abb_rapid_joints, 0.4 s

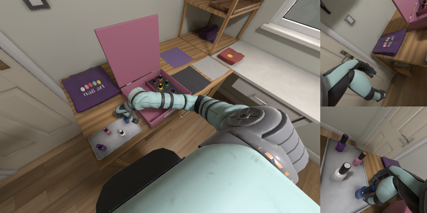R joints 38 35 -47 116 60 -83 44, 416 -39 68, 0 0 -100, 67 74 0, 34, tips 12 16 104, 18 63 105, 3 63 105. L joints 14 92 -3 121 99 -68 42, 439 362 243, 0 0 -100, -97 26 0, 46, tips 13 -9 105, 17 -69 106, 4 -68 106. Torso joints 258. Base. Head -32 52. Camera 111 -38 591, 43 -32 -84, -52 -85 6
T_ROB_R: MoveAbsJ [37.9,34.5,-47.0,116.4,60.3,-83.5,43.6], vmax, fine, tool0;
T_ROB_R: g_MoveTo 33.9;
T_ROB_R: Set_thumb [12.1,16.3,104.5];
T_ROB_R: Set_index [17.6,62.8,105.0];
T_ROB_R: Set_middle [3.4,62.8,105.2];
T_ROB_L: MoveAbsJ [13.9,92.3,-3.0,121.1,98.6,-68.0,42.3], vmax, fine, tool0;
T_ROB_L: g_MoveTo 46.5;
T_ROB_L: Set_thumb [13.0,-9.5,104.7];
T_ROB_L: Set_index [17.5,-68.7,105.6];
T_ROB_L: Set_middle [3.6,-68.4,105.5];
Set_torso [258.2];
Set_base [0.0,0.0,0.0];
Set_head [-31.8,52.2];

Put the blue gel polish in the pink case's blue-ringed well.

T_ROB_R: g_MoveTo 20.2;
T_ROB_R: Set_thumb [12.6,24.3,104.5];
T_ROB_R: Set_index [17.6,56.9,105.0];
T_ROB_R: Set_middle [3.4,55.2,105.2];
T_ROB_L: g_MoveTo 45.8;
T_ROB_L: Set_thumb [12.3,-9.8,104.6];
T_ROB_L: Set_index [17.2,-68.3,105.7];
T_ROB_L: Set_middle [3.7,-68.5,105.5];
